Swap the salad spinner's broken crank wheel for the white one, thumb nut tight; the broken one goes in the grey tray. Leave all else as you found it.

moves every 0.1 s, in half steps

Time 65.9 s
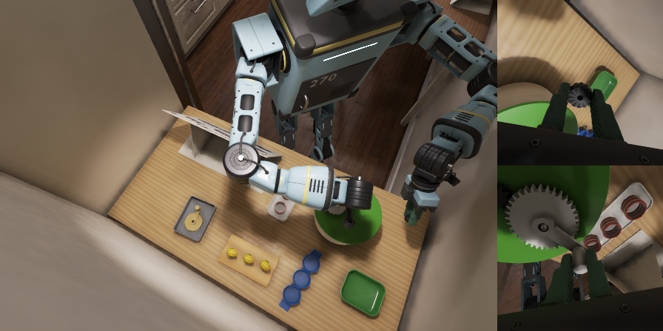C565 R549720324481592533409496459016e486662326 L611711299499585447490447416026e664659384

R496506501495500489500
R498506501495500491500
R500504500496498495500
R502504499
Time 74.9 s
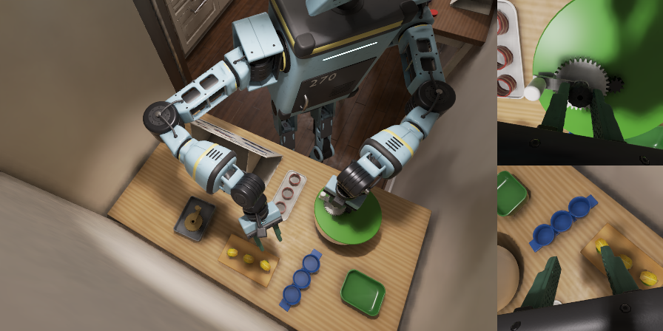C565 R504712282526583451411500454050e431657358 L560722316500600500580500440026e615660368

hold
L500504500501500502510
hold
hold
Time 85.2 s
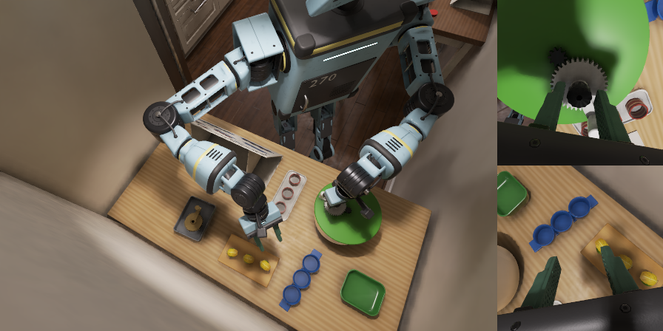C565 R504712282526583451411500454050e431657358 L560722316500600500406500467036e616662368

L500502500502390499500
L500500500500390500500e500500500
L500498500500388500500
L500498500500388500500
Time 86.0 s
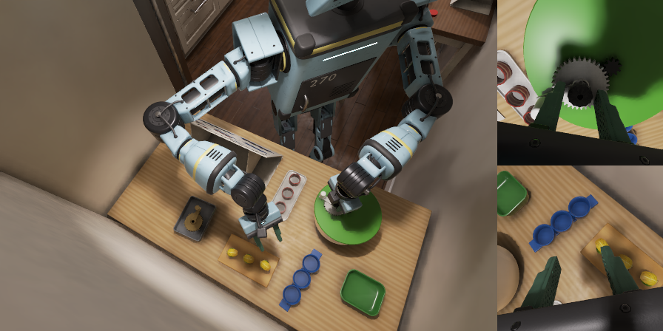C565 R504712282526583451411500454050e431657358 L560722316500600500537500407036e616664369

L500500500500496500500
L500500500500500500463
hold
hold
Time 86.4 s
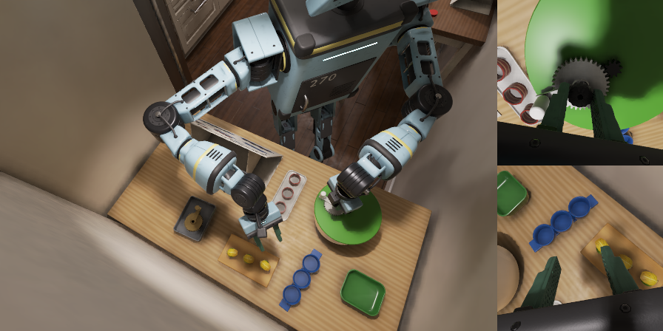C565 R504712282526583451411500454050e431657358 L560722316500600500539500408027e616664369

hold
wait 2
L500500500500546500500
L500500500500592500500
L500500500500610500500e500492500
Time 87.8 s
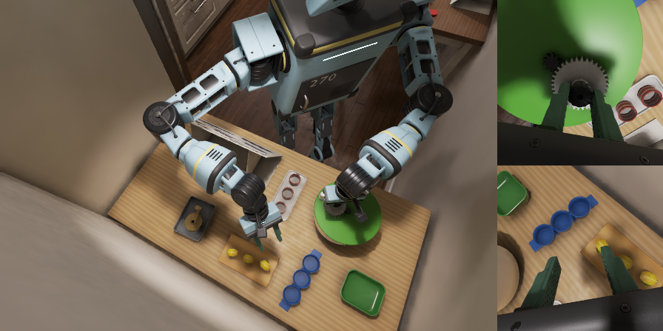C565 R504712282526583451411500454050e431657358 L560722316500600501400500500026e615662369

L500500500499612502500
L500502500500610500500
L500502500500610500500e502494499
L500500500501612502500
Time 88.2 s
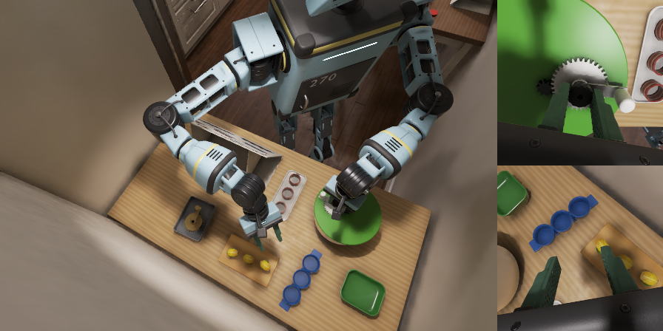C565 R504712282526583451411500454050e431657358 L560722316500600500432500573026e615661368

L500500500501612502500
L500500500501612502500
L498500501501610502500e502496499
L498500501501610502500
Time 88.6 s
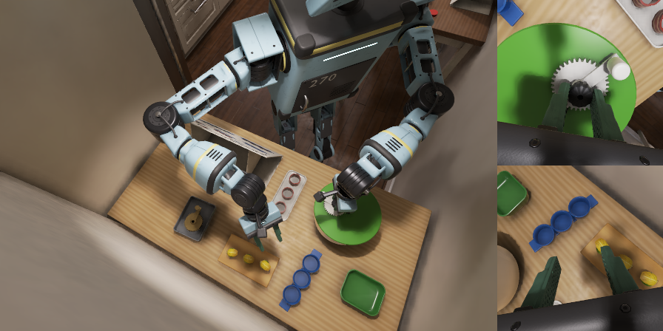C565 R504712282526583451411500454050e431657358 L560722315500600500508500600026e616661368

L498500501500612500500
L500500500500612500500
L501500502501610502500e500494500
L500500500500610500500
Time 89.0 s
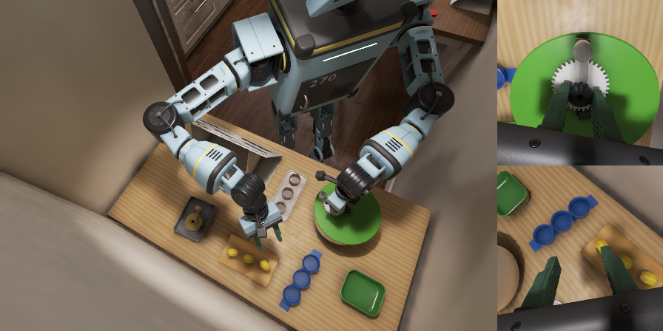C565 R504712282526583451411500454050e431657358 L560722315500600500572500570026e616661368

L500502500500612500500
L500502500500612500500
L500502500500612500500e502496499
L500502500500610500500
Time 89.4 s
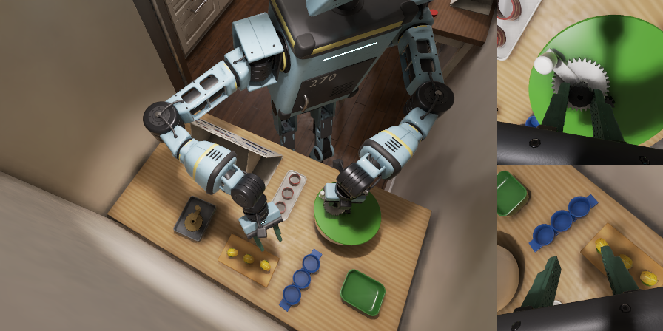C565 R504712282526583451411500454050e431657358 L560722316500600500599500485026e615660368

L502502499500604500500
L502502499501566502500
hold
hold
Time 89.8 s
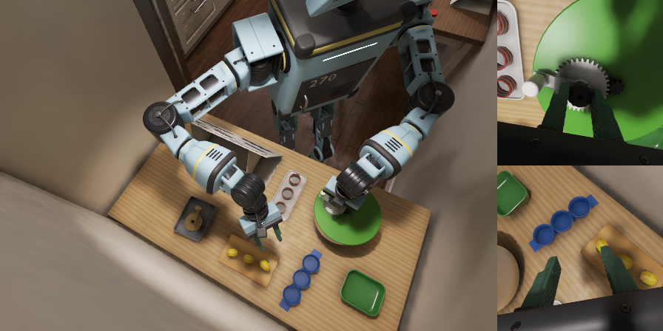C565 R504712282526583451411500454050e431657358 L560722316500600500580500439026e615660368

hold
L500500500500500500510
hold
hold
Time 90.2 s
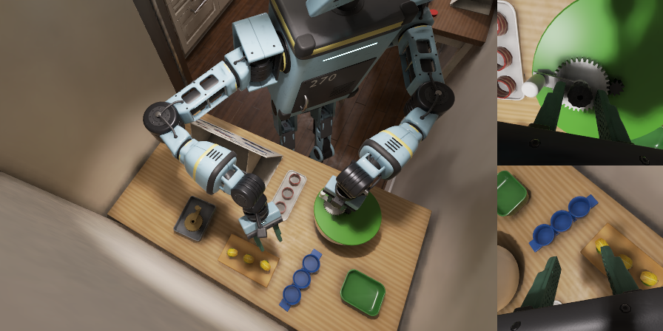C565 R504712282526583451411500454050e431657358 L560722316501600500579500439036e615660368

L500500500
L500500500501476502500
L500500500501432502500e502496501
L500500500500400500500
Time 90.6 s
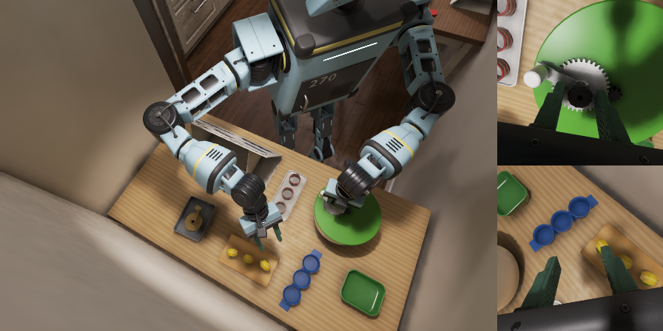C565 R504712282526583451411500454050e431657358 L560722315500600500595501468036e616660368

L500500500499390498500
L498502501500390500500
L500500500500388500500e500498500
L500500500502388499500
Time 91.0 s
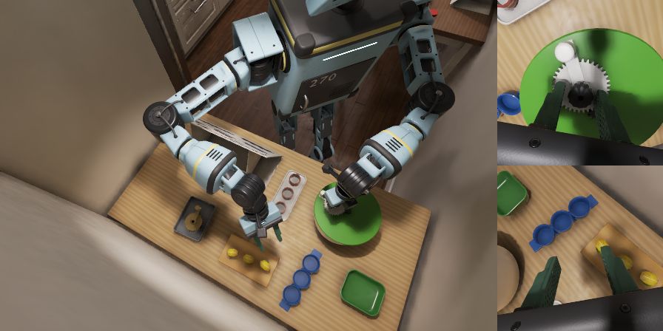C565 R504712282526583451411500454050e431657358 L560722316500600500588500548036e616661368

L500500500502388499500
L500502500500390500500
L502500499500390500500e504498499
L500500500500390500500
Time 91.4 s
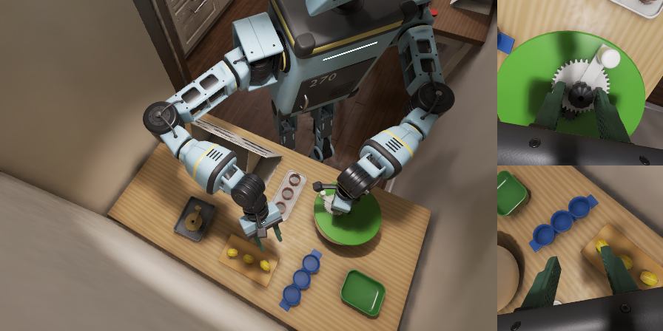C565 R504712282526583451411500454050e431657358 L560723315500600500525500597036e616661369

L500498500502388499500
L498500501502388499500e499500498
L500500500500390500500
L500500500500390500500
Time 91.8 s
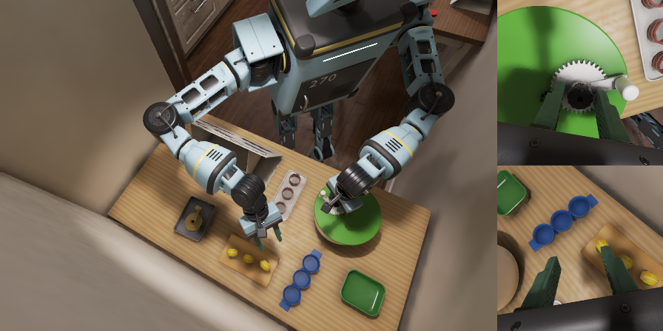C565 R504712282526583451411500454050e431657358 L560723316500600500446500584036e616661368

L500498500500388500500
L500500500502388499500e496498501
L500500500502388499500
L500500500500388500500
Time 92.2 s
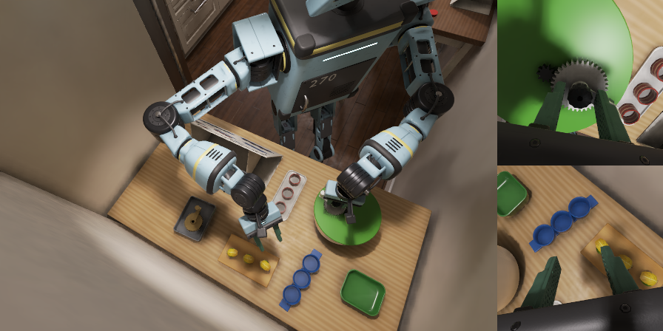C565 R504712282526583451411500454050e431657358 L560722315500600500404500527036e616661368

L501502502500390500500
L500500500500390500500e500500500
L500500500500388500500
L500500500500390500500
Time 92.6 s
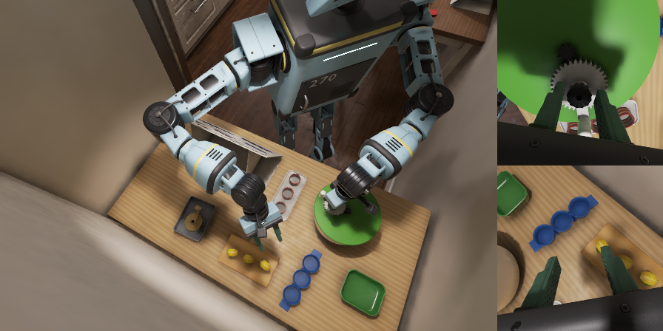C565 R504712282526583451411500454050e431657358 L560722316500600500421500439036e616662368

L500502500502390499500e498502501
L500500500500390500500
L500498500500388500500
L500500500500388500500e501502502
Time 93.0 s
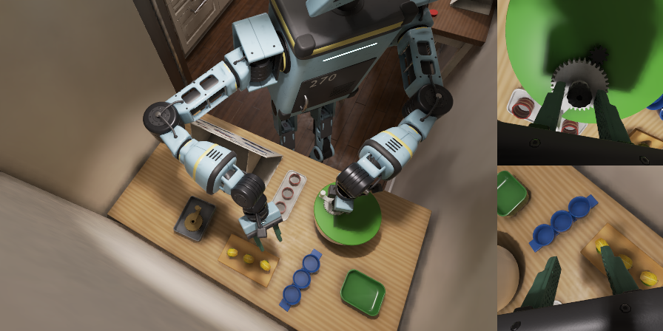C565 R504712282526583451411500454050e431657358 L560722316500600500490500400036e616663368

L500500500500388500500
L500500500500414500500
L500502500500458500500
L500500500500488500500
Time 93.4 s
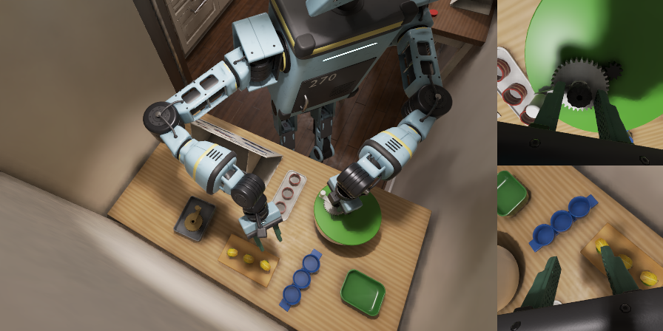C565 R504712282526583451411500454050e431657358 L560723316500600500539500408036e616664369

hold
L500500500500500500464
hold
hold
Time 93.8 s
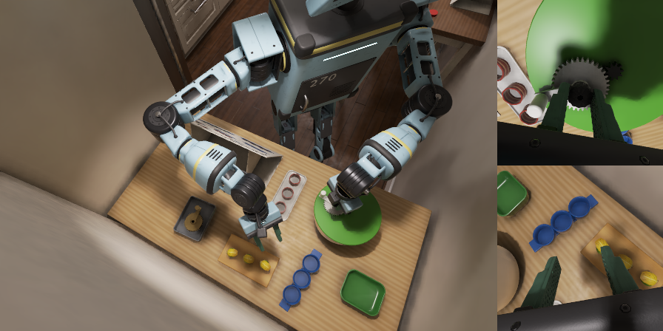C565 R504712282526583451411500454050e431657358 L560722316500600500539500408026e616664369

hold
hold
hold
L500500500500546500500
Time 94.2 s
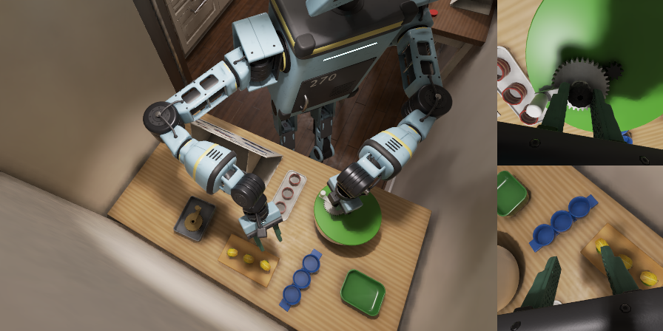C565 R504712282526583451411500454050e431657358 L560722316500600500539500408026e616664369

L500500500500592500500e500492500
L500500500500610500500
L500500500500610500500
L500500500500612500500
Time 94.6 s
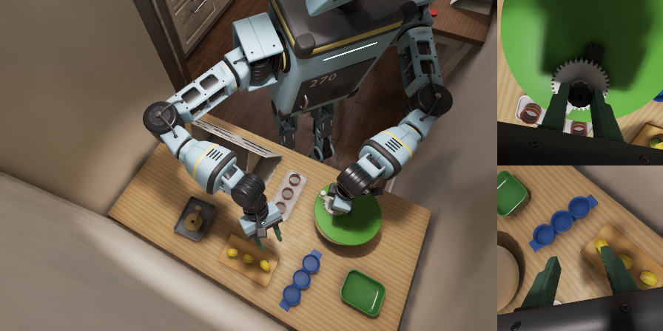C565 R504712282526583451411500454050e431657358 L560722316500600500458500409026e615663369

L500500500500612500500e502494499
L500500500500610500500
L499500498500610500500
L499500498501612502500e500494500
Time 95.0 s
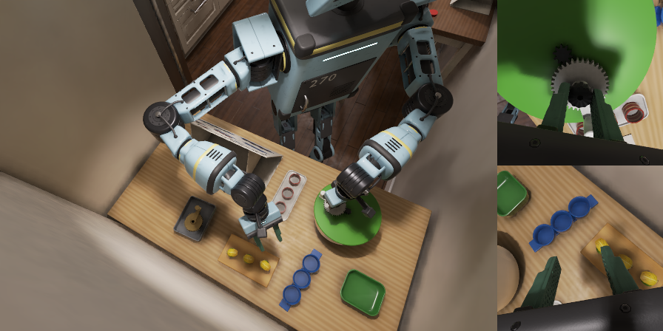C565 R504712282526583451411500454050e431657358 L560723316500600500405500469026e615663368

L500500500501612502500
L500500500498612501500
L500500500499610502500
L500500500501610502500e500496500
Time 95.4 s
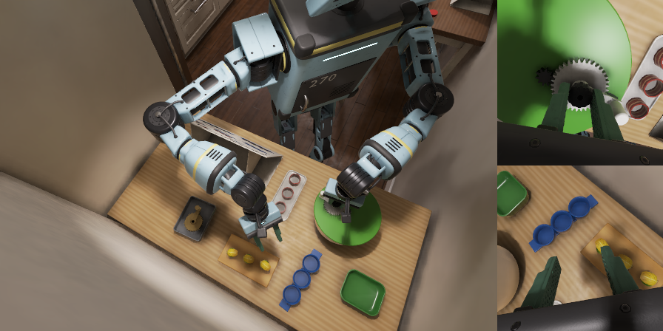C565 R504712282526583451411500454050e431657358 L560722316500600500413500549026e616662368

L500502500500612500500
L498502501501612502500
L500502500501610502500
L500502500501610502500e502494499
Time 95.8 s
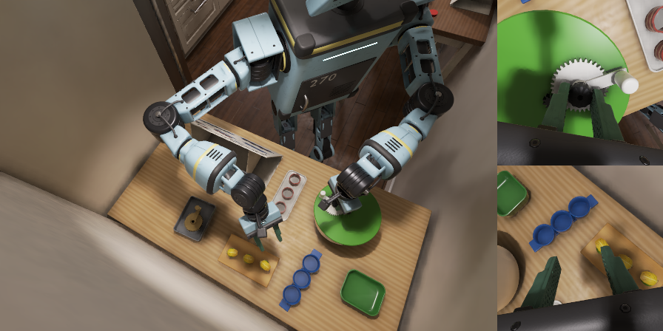C565 R504712282526583451411500454050e431657358 L560723316500600500467500594026e615662368

L500502500501612502500
L498502501500612500500
L498502501500610500500
L500502500500610500500e502496499
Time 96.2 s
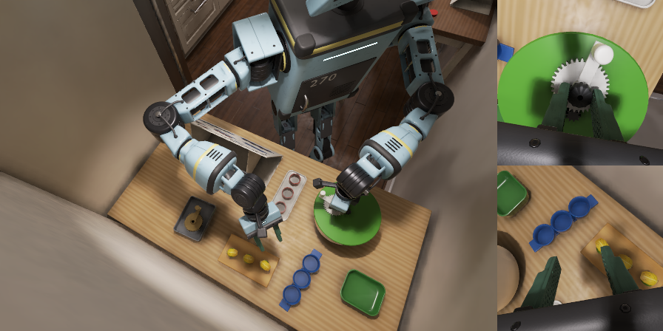C565 R504712282526583451411500454050e431657358 L560723315500600500555500583026e615661368

L500502500500612500500
L500502500500612500500
L501502502500610500500
L501502502501610502500e502496501
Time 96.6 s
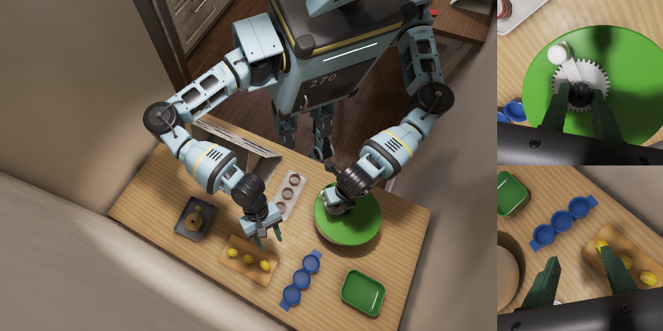C565 R504712282526583451411500454050e431657358 L560723316500600500599500516026e615661368

L500502500501610502500
L500502500500612500500
L500502500498604501500
L500502500501566502500
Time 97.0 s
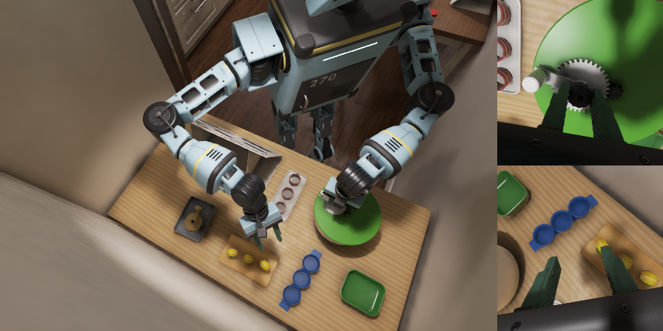C565 R504712282526583451411500454050e431657358 L560723316500600500586500449026e616661368

hold
hold
hold
L500502500500500500510
hold
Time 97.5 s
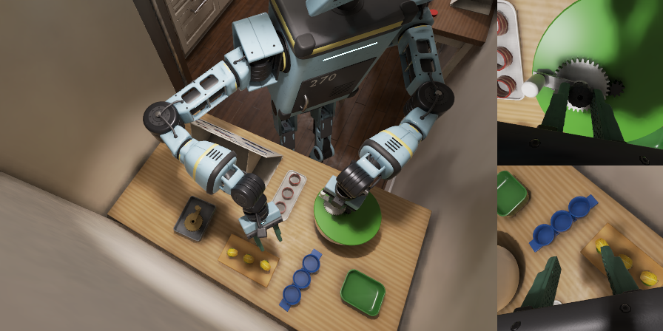C565 R504712282526583451411500454050e431657358 L560723316500600500580500440026e615661368

hold
hold
L500498500501474502500
L500498500501432502500e502494499
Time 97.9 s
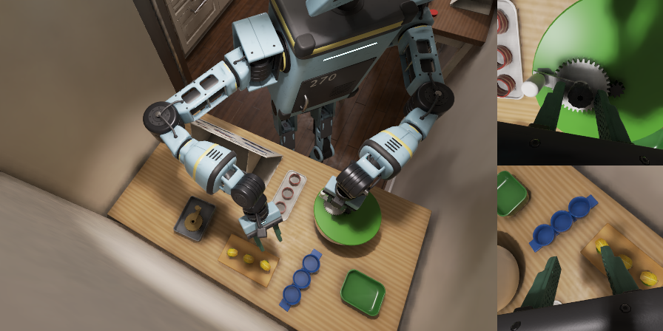C565 R504712282526583451411500454050e431657358 L560723316500600500581500441036e616661368

L500500500500402500500
L499500498499392498500
L500502500502390499500
L500500500500390500500e500498500
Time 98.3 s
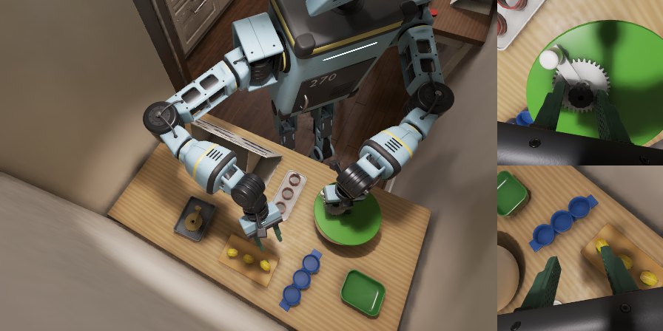C565 R504712282526583451411500454050e431657358 L560723316500600500598500518036e615661368

L502500499500390500500
L500500500500390500500
L500502500502390499500e499500498
L500500500502390499500
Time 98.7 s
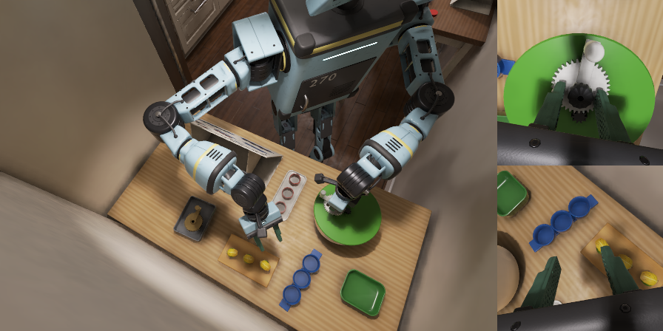C565 R504712282526583451411500454050e431657358 L560723316500600500562500578036e616661368

L500498500500390500500
L500498500500390500500
L500502500502390499500e496500501
L500502500502390499500
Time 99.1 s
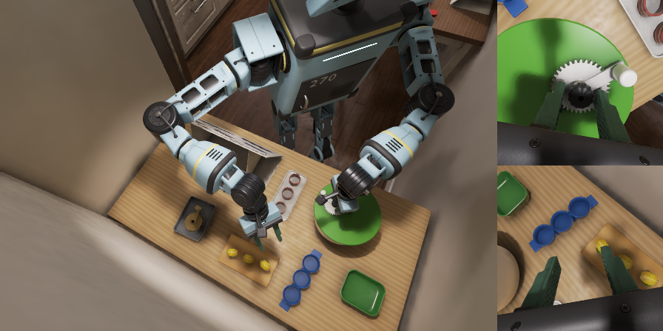C565 R504712282526583451411500454050e431657358 L560723316500600500476499597036e616662368

L500498500500416500500
L501500502500458500500
L500500500
hold
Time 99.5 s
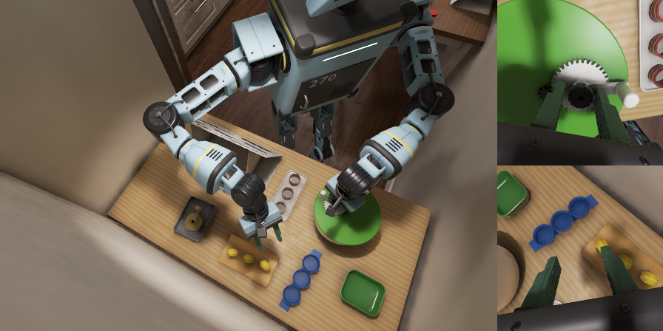C565 R504712282526583451411500454050e431657358 L560723316500600500441500580036e616662368

L500500500500502500463
L500500500
hold
hold
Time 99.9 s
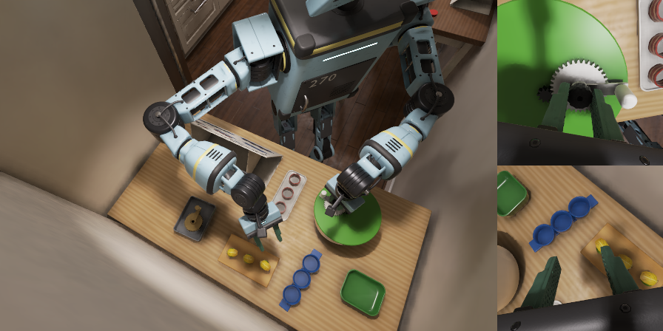C565 R504712282526583451411500454050e431657358 L560723316500600500441500581026e616662368

hold
hold
L500502500500538500500
L500502500500578500500
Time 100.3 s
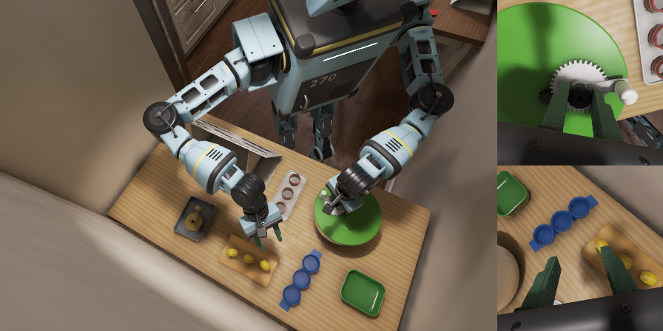C565 R504712282526583451411500454050e431657358 L560723316500600500458500591026e616662368

L500504500500594500500e498494501
L500504500500594500500
L500504500500592500500
L500506500498594501500
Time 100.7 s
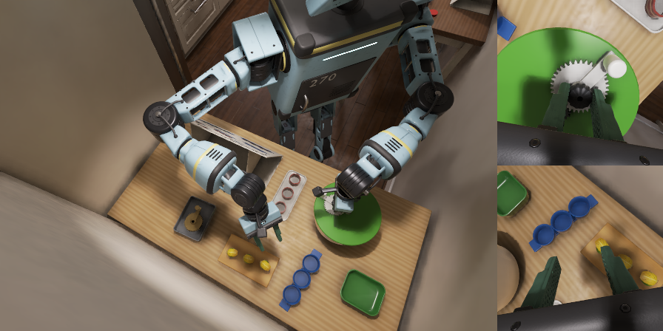C565 R504712282526583451411500454050e431657358 L560723316500600501525499597026e615661368

L500506500498594501500
L499508498500594500500e500498500
L499508498500594500500e500498500
L499510498498592501500e502500499
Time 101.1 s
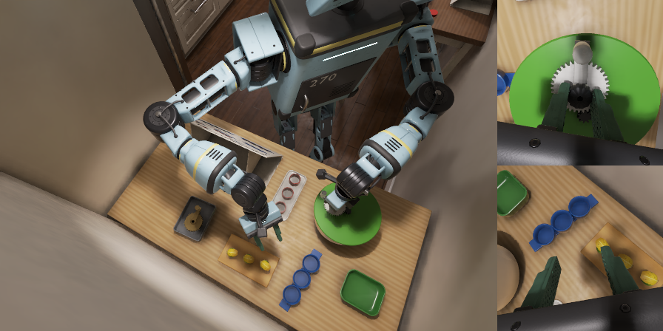C565 R504712282526583451411500454050e431657358 L560723316500600500581500558026e615661368

L499510498501578502500
L499510498501562502500
L499510498498554501500
L499510498498554501500
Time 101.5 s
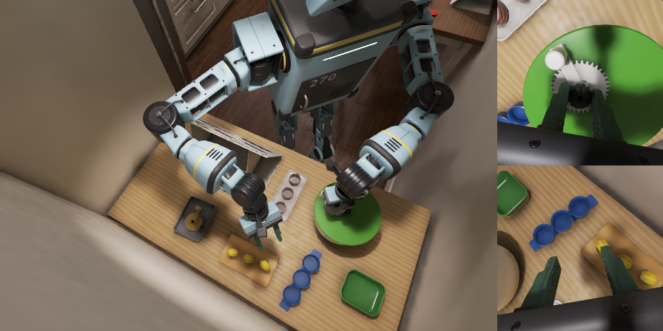C565 R504712282526583451411500454050e431657358 L560723316500600500599500515026e615661368

L499510498501554502500
R499500498 L499510498501554502500
L499510498499554502500
L499510498499552502500e502498499
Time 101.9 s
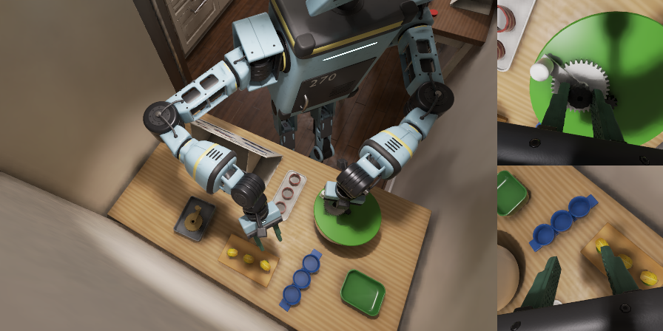C565 R504712282526583451411500454050e431657358 L560723316500600500597500476027e615661368

L499510498500534500500
L500510500
L500510500500504500500
hold
hold
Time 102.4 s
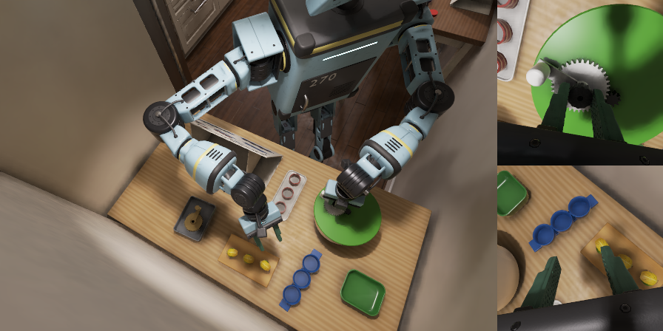C565 R504712282526583451411500454050e431657358 L560723316500600500594500467026e615660368

L500508500
L498506501500502500517
hold
L499504498
hold
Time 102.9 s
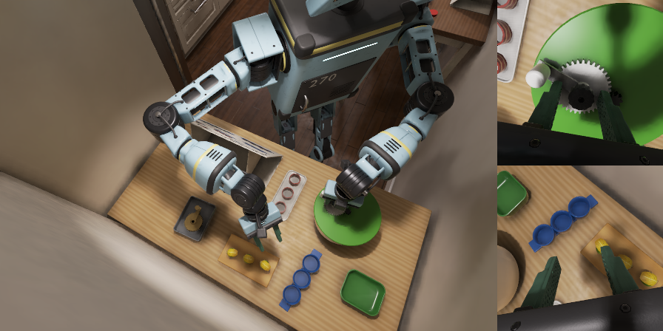C565 R504712281526583451411500454050e431657358 L560724315500600500594500466043e615661368

L500492500
L501464502
L503436503496498501526
L506426513485498507500
